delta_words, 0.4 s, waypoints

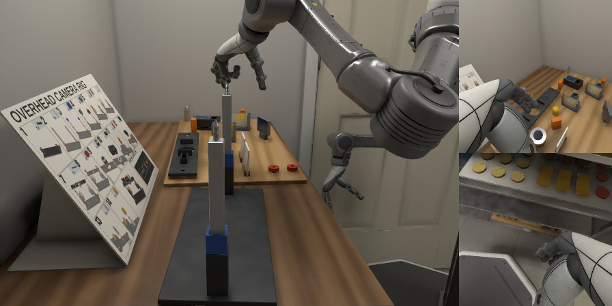R 426 621 1201, 52 78 -35, -81 58 9, 104, tips 9 -10 133, 25 112 135, 7 113 135, -11 113 131. L 35 130 902, 23 89 40, 87 -1 -49, 86, tips 10 0 134, 26 -102 135, 7 -102 136, -11 -43 71. Base. Camera 1177, 0 33 94, 100 0 0

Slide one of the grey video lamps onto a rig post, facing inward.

R right 0 tipaway 0t500500500i500500500r500500500 L right 2 down 55 away 124 cw 25 close 1t500500500i500500500m500500500r500500500 B500500500
